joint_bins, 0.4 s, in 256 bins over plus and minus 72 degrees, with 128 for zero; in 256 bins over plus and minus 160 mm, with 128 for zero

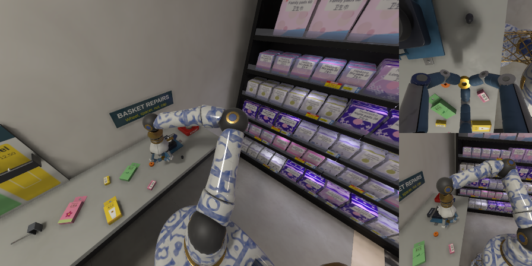R joints 73 53 90 114 -57 76 -107, 452 -86 71, 1 -1 -100, -81 59 -2, 16, tips 0 -19 132, 13 8 131, -13 7 131. Torso joints 479. Base. Camera -1 92 651, 53 -53 -66, -71 -71 0

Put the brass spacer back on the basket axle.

122 128 126 100 131 143 109 2 128 128 128 128 128 128 128 128 128 128 128 128 128
